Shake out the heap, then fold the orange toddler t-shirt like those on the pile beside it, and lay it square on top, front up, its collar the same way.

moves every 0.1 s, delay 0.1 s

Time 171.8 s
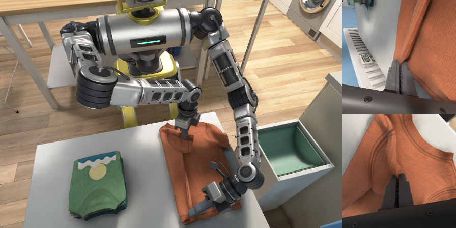C551 R516675363499599487539512591003e458587340 L518677293424554465556583506003e567643384

R503504501499495501500
R502502500
hold
hold
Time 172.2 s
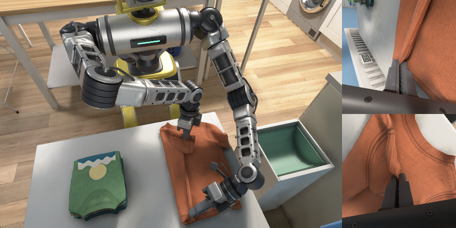C551 R517676363499599485534514593003e461589341 L518677293423554465555583506003e566644384

hold
R500500500500500500510 L500499500500500501510
R500500500500500500515 L499499500
L498499500
R500500500500500500506 L498498500500500500505
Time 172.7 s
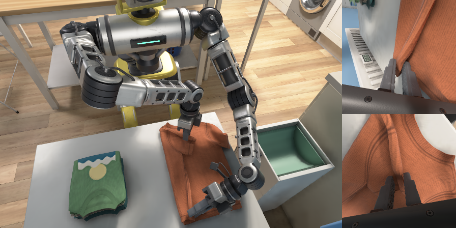C551 R517676363499599485534514593018e461589341 L518677293423553465555584506013e566644384

L498496500
L499496500
R500497501 L501496501
R500493501 L503496502
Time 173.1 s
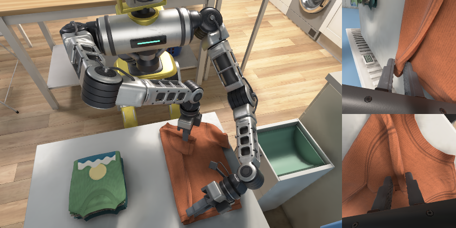C551 R517676363499599485534514593024e461589341 L517675293423553465555583506018e566644384

R500488501 L506495503
R499486501 L508494503
R499484502 L510493504
R500484503 L511493505
